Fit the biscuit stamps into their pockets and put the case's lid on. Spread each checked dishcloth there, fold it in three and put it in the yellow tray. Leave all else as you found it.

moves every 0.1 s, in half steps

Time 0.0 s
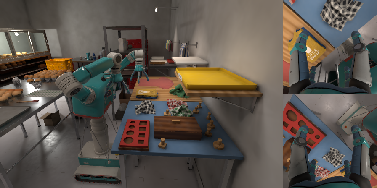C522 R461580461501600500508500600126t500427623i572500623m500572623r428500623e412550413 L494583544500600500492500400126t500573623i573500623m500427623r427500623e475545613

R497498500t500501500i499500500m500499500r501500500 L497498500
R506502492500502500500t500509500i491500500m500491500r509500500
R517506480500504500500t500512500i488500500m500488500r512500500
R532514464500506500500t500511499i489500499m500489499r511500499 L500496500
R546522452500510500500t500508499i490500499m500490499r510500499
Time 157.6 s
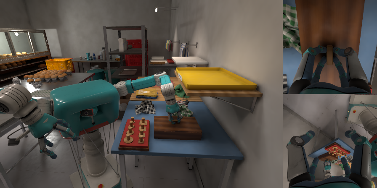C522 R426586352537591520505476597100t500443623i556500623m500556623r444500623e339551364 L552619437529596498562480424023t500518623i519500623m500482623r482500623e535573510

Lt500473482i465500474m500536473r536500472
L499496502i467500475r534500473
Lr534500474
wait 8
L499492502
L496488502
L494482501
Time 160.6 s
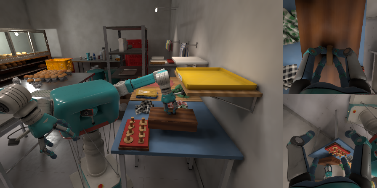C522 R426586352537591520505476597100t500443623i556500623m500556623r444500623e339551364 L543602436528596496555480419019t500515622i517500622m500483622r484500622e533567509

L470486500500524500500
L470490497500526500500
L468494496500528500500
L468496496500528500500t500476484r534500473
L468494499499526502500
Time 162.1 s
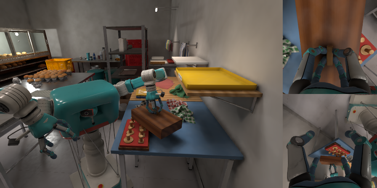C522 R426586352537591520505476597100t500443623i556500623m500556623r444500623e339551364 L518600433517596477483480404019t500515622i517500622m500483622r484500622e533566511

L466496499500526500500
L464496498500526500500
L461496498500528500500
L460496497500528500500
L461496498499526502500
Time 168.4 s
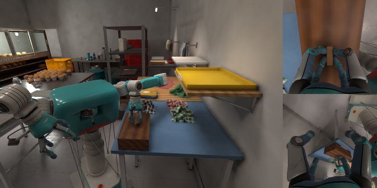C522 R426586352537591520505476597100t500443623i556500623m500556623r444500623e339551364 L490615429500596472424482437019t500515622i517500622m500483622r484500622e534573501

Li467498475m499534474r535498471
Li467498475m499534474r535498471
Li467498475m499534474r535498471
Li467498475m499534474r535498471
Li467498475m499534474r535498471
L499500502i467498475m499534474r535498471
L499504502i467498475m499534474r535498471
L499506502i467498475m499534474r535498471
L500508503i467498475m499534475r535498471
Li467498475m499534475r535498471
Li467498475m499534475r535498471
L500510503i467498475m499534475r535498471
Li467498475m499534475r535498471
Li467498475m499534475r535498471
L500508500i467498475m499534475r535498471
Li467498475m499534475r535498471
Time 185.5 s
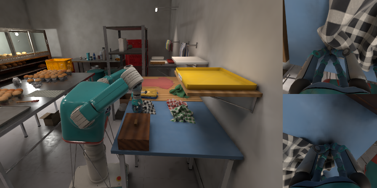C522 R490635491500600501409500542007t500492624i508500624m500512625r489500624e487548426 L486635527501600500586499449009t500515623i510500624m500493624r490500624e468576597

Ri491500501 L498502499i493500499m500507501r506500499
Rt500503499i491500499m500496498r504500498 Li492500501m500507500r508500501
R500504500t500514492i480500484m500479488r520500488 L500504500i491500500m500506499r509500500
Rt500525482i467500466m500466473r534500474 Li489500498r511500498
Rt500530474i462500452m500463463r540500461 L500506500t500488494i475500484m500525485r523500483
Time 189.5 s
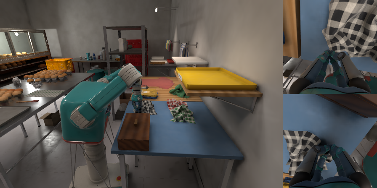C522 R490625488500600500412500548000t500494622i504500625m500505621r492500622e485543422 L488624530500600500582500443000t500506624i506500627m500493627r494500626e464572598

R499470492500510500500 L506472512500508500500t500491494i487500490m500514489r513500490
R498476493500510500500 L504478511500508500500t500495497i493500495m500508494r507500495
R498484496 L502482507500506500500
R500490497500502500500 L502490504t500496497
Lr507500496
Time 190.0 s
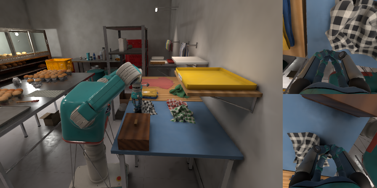C522 R490620487500600500416500554000t500494622i504500624m500505621r492500622e483541419 L490619533500600500579500439000t500506623i507500625m500493624r493500625e462570599

Lm500508496
hold
Li493500496
hold
Lt500496498r506500496
hold
R499500502
Lr506500497
R498498499 Li494500496
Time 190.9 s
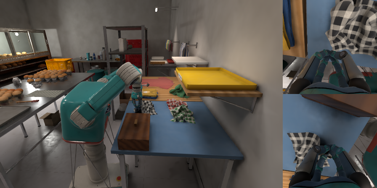C522 R490620487500600500416500554000t500494622i504500624m500505621r492500622e483541419 L490620533500600500579500439000t500506623i507500625m500493624r493500624e462570599

Lt500497498
hold
Li497500498r503500498
Lt500501500i502500501m500503499r498500501
Lt500517505i522500507m500483505r477500506
Lt500541507i561500501m500459506r438500501
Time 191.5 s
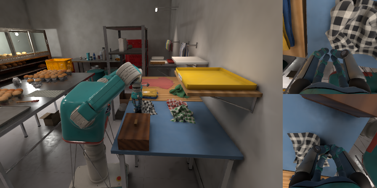C522 R490620487500600500416500554000t500494622i504500624m500505621r492500622e483541419 L490620533500600500579500439019t500517626i520500629m500485627r480500629e462570599

Lt500553503i575500488m500445502r425500489
Lt500548496i565500477m500451496r436500478
Lt500528494m500471494r463500479
Lt500514495i518500487m500484494
Li508500494r491500492
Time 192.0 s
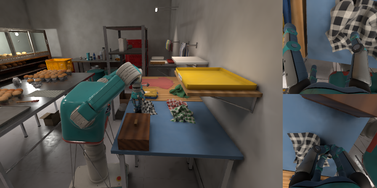C522 R490620487500600500416500554000t500494622i504500624m500505621r492500622e483541419 L490620533500600500579500439126t500573624i595500610m500430625r408500612e462570599

Lt500502499m500496498r495500495
L498498499500502500500t500491500m500507499
L497500498500504500500t500487500m500511499
L497500498500506500500m500509499
L496500495500508500500t500491500m500509499
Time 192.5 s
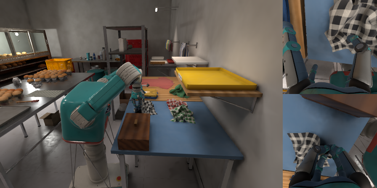C522 R490620487500600500416500554000t500494622i504500624m500505621r492500622e483541419 L489620532500600500577500436109t500561623i597500608m500439624r407500612e463571599

L496502495500510500500t500493500m500510500
L496502495500510500500t500494500m500511500
L496502495500510500500t500495500m500511500
L498502493500510500500t500494500m500511500
L498500493500510500500t500493500m500511500
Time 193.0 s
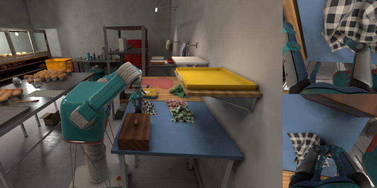C522 R490620487500600500416500554000t500494622i504500624m500505621r492500622e483541419 L489621530500600500570500429083t500551624i597500608m500455624r407500612e464571598

L496500495501510498500t500492500m500511500
L496502495501510498500t500492500m500512500
L496502495500510500500t500493500m500513500
L496502495500510500500t500490500m500513500
L496502495500510500500t500488500m500506500
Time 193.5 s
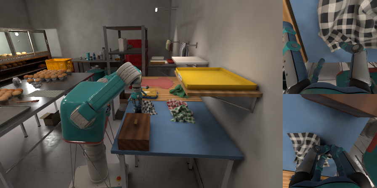C522 R490620487500600500416500554000t500494622i504500624m500505621r492500622e483541419 L489622529500600500563500423052t500538624i597500608m500472624r407500612e465572597

L496500495500510500500t500487499m500506499
L496500495500510500500t500490499i499500501m500502499
L496502495500510500500t500492497i498500502m500516494r498500498
L496502495500510500500t500497500i499500500m500502500r496500497
L496500495500510500500t500494498i499500501m500508497r497500497
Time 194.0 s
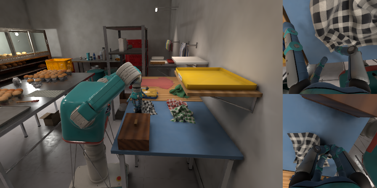C522 R490620487500600500416500554000t500494622i504500624m500505621r492500622e483541419 L488623528500600501556501417030t500525622i595500610m500481621r407500612e467573597

L496500495498510499500t500485494i497500502m500518491r499500499
L498502496498510499500t500500501i502500498m500499500r497500497
L498502496500508500500m500490504r497500497
L496500495500510500500r494500495
L496500495500510500500i501500499
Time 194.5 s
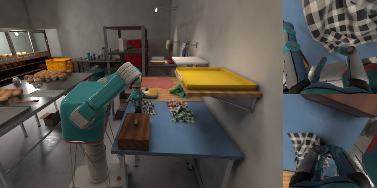C522 R490620487500600500416500554000t500494622i504500624m500505621r492500622e483541419 L488624526500600500547500412031t500523623i596500609m500479622r406500611e468574596

L495502496500510500500r497500497e501498498
L497502498500510500500r498500498e502496494
L496504495500508500500
L494510491500508500500r498500498
L494516491500508500500r497500497
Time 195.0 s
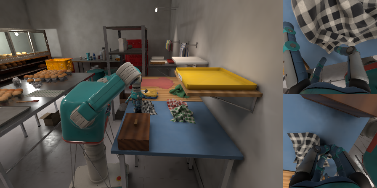C522 R490620487500600500416500554000t500494622i504500624m500505621r492500622e483541419 L487627525500600500540500408033t500524623i596500608m500477623r406500610e469574595

L496518489500506500500
L494518491500506500500
L495514494r498500498
L497508498500502500500
hold
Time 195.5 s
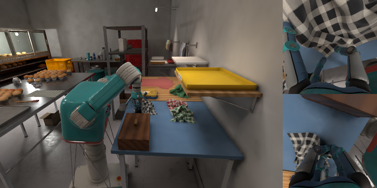C522 R490620487500600500416500554000t500494622i504500624m500505621r492500622e483541419 L486631523500600500536500407033t500524623i596500608m500477623r406500611e471577594

hold
L498500499
L499510494
L500518493
L501512496500500497500
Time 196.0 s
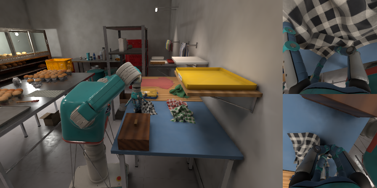C522 R490620487500600500416500554000t500494622i504500624m500505621r492500622e483541419 L487634522500600500536500407033t500524623i596500608m500477623r406500611e472578593

L500502497
hold
hold
hold
hold
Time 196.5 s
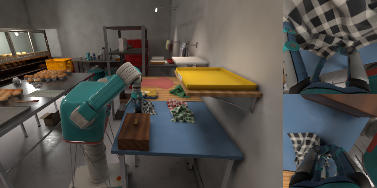C522 R490620487500600500416500554000t500494622i504500624m500505621r492500622e483541419 L487634522501600500536500407033t500524623i596500608m500477623r406500611e472578593

L497500500
L497502500
L499502502
L498502499
L498504499
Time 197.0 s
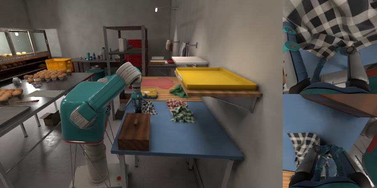C522 R490620487500600500416500554000t500494622i504500624m500505621r492500622e483541419 L487635522501600500536500407033t500523623i596500608m500477623r406500611e472579593

hold
Lt500500501m500499501
Lt500498499i499500501m500503499r498500498
Lt500495498i496500503m500508497r500500499
Lt500494498i495500504m500510497r503500503
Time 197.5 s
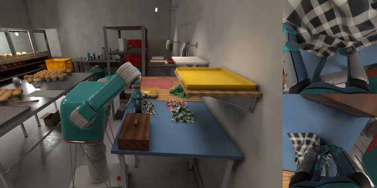C522 R490620487500600500416500554000t500494622i504500624m500505621r492500622e483541419 L487635522501600500536500407025t500520621i594500610m500482621r408500612e472579593

Li495500504m500507498r505500504
Li495500504m500502500r504500503
Lt500501501i495500504m500498501
Li495500504r500500499
Lt500502502m500497502
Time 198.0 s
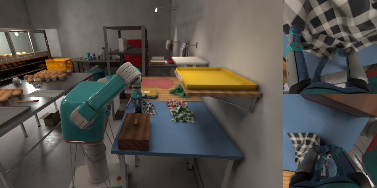C522 R490620487500600500416500554000t500494622i504500624m500505621r492500622e483541419 L487635522501600500536500407019t500517621i587500616m500485620r413500615e472579593

Lt500503502i499500500m500497502r499500499
Lt500497499i502500498m500505498
L499502502t500487493i501500499m500519489r501500501
Lt500478486i498500501m500531477r504500503
Lt500479485i495500503m500529476r506500504
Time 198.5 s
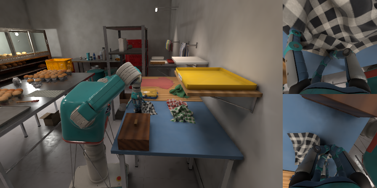C522 R490620487500600500416500554000t500494622i504500624m500505621r492500622e483541419 L487636522501600500536500407000t500508617i586500616m500495615r414500616e472579593

L498498499t500483488i494500503m500524480r506500504
L498500499t500483488i495500503r505500503
L498504499t500482487i496500502m500524479r504500502
L497504500t500481486i497500502m500525478r503500502
Lt500480486i496500502m500526478r503500502
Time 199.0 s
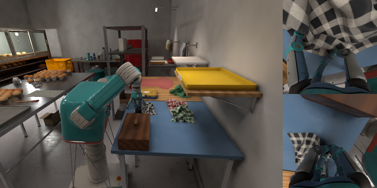C522 R490620487500600500416500554000t500494622i504500624m500505621r492500622e483541419 L487636522501600500536499407000t500508618i580500619m500496616r419500620e473580593

Lt500479486
Lt500479485i496500502m500527477r501500500
L499504502t500478484m500528476
Li497500502m500529475
L499504502t500478483m500529474r502500501
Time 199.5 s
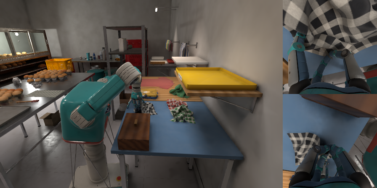C522 R490620487500600500416500554000t500494622i504500624m500505621r492500622e483541419 L487636522501600500536499407000t500507620i577500621m500495618r421500620e472579593

L499504502r503500501
L497502500t500478482
Lm500530472r502500501
hold
hold
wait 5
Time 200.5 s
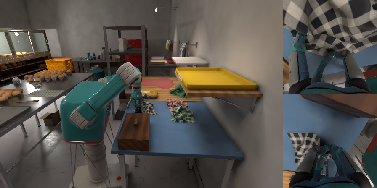C522 R490620487500600500416500554000t500494622i504500624m500505621r492500622e483541419 L487636522501600500536500407000t500507620i577500621m500495618r424500622e472579593

R500494500498502499500 L499496502
R500488500498504499500 L499486502500502503500
R500484503500504500500 L500472503r501500500
R502480501500504500500 L503462502499502502500
R503480500500506500500 L506460505499506502500
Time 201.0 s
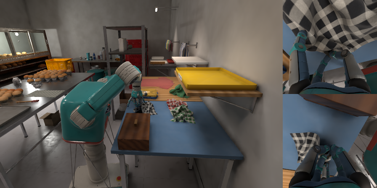C522 R491617487500600500417500556000t500494622i504500624m500505621r492500622e482540419 L487631522500600500535500406000t500507620i576500622m500495619r425500622e472577593

R501480498500508500500 L508464509502508501500
R501482498500508500500 L510464510500510500500
R501484498500508500500 L512464511500512500500
R503484500500508500500 L513466512500514500500
R503484500500508500500 L514466511500514500500
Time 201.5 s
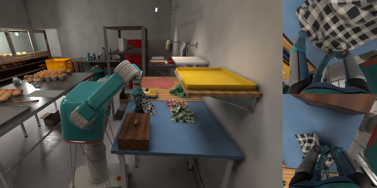C522 R492613487500600500422500562000t500494622i504500624m500505621r492500622e481538418 L490622525499600500525500403000t500507620i576500622m500495619r425500622e469574594

R501484498500508500500 L514466511500512500500
R501484498498508499500 L513466512501514498500
R503484500498508499500 L513466512501514498500
R503484500500508500500 L513466512500514500500
R502482497500508500500 L514466511500514500500
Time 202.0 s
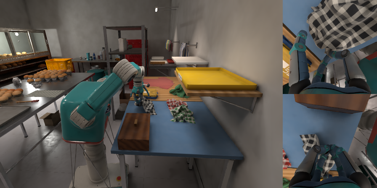C522 R493609487500600499427500568000t500494622i504500624m500505621r492500622e480537418 L494613529499600500512500401000t500507620i576500622m500495618r425500622e468571595

R502482497500508500500 L514468511500512500500
R501486498500508500500 L510472510500510500500
R500490500 L507480508500508500500
R500494500500502500500i461500455 L503488502
hold
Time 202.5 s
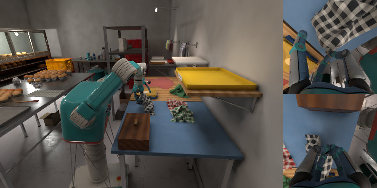C522 R493606486500600499430500572000t500494622i504500624m500505621r492500622e479536418 L497607531499600500504500400000t500507620i576500622m500495618r425500622e468570595

hold
L497498500
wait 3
R497496500
R497488500e498492499 L497490500e500496500
R497476500501500498500e497482498 L497476500e501492498
R496464499e498472496 L498462499e502484497
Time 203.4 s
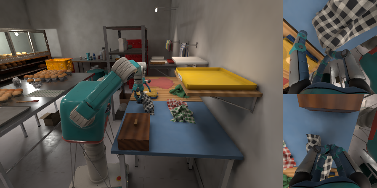C522 R493604486500600500430500572000t500494622i504500624m500505621r492500622e479534417 L497605531499600500504500400000t500507620i576500622m500495618r425500622e468569594

R497454498e498466496 L498452499501500498500e504476495
R498444499e497462498 L498446499e502472494
R497448500e497462500 L497448500e501470496
R499454502e496462502 L498454499e497468498
R497458500e497464500 L498460499e497468498
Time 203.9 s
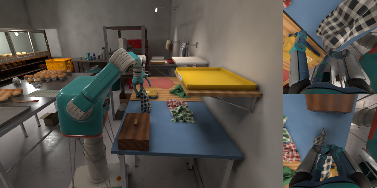C522 R493591486501600500430500572000t500494622i504500624m500505621r492500622e478523417 L497592531500600501504501400000t500507620i576500622m500495618r425500622e468561593

R498458499e497466500 L498458499e498468499
R498460499e497466500 L497460500e498470499
R498464499e499468502 L497462500e498472499
R499464502e500468500 L500464500e498472499
R499460502e499466502 L500460500e498468499
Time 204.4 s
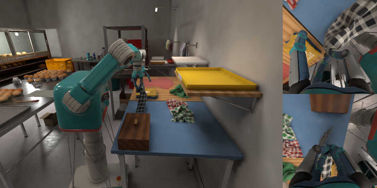C522 R493581486500600500430500572000t500494622i504500624m500505621r492500622e477514417 L497582531500600501504501400000t500507620i576500622m500495618r425500622e468552592

R498458499e499464502 L498458499e498468499
R498458499e500464500 L498458499e498468499
R500458500e500464500 L498458499e498468499
R500460500e502466501 L498460499e498470499
R497464500e503468500 L497464500e500472500
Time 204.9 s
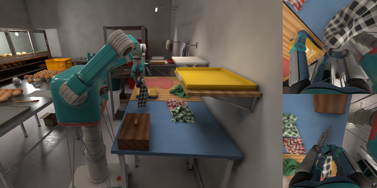C522 R493570486500600500430500572000t500494622i504500624m500505621r492500622e477504417 L497571531500600501504501400000t500507620i576500622m500495618r425500622e468543591

R497472500e504470501 L499472502e499476502
R497484500e504482501 L500484500499500502500e500490500
R500494500e504498501 Le503502500
hold
hold
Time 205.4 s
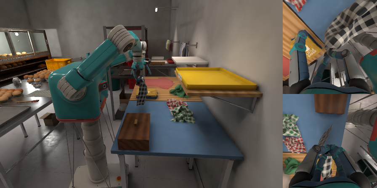C522 R494567486500600500430500572000t500494622i504500624m500505621r492500622e478501417 L498568531499600500504500400000t500507620i576500622m500495618r425500622e468541591

hold
hold
hold
hold
hold
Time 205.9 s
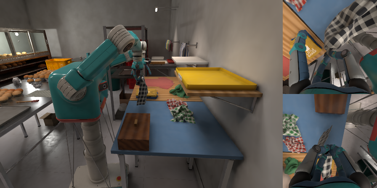C522 R494567486500600500430500572000t500494622i504500624m500505621r492500622e478500417 L498567531499600500504500400000t500507620i576500622m500495618r425500622e468540591

hold
hold
hold
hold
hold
